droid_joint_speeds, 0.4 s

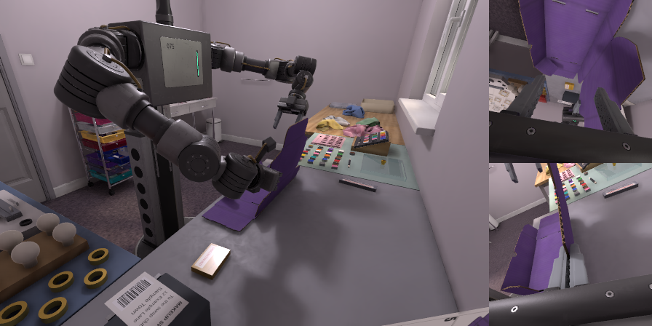R joints 79 40 -117 71 3 53 -106, 601 -175 915, -1 94 -35, 99 -4 -14, 2. L joints 75 40 -73 101 -64 13 61, 524 119 975, -3 -66 -75, 100 -1 -4, 70. Torso joints 748. Base. Camera 834 -732 1197, -46 80 -39, 86 51 2

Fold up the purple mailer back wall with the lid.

[0.00, 0.00, 0.00, 0.00, 0.00, 0.00, 0.00, 1.00, 0.31, -0.50, -0.22, -1.34, -0.22, 0.65, -0.57, 0.37, 0.000, 0.000, 0.000, 0.000]
